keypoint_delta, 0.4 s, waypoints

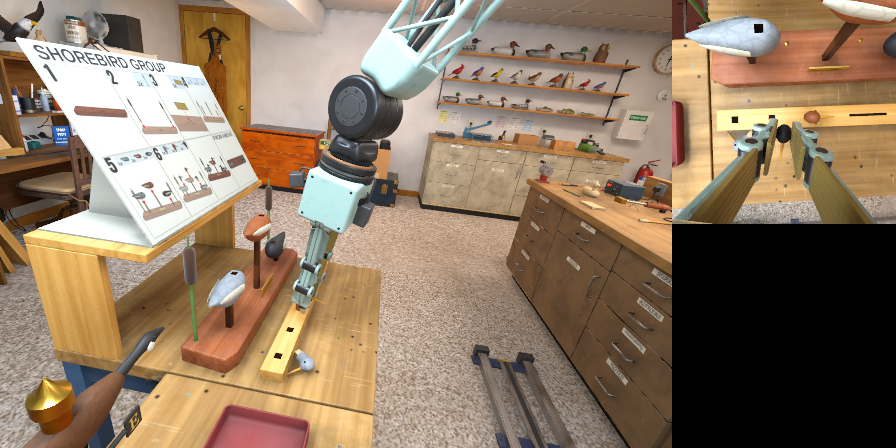R -23 351 532, -21 98 6, 33 1 94, 21. Camera 1254, 3 37 93, 100 -9 0

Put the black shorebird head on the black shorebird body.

R489463561514501541514500493
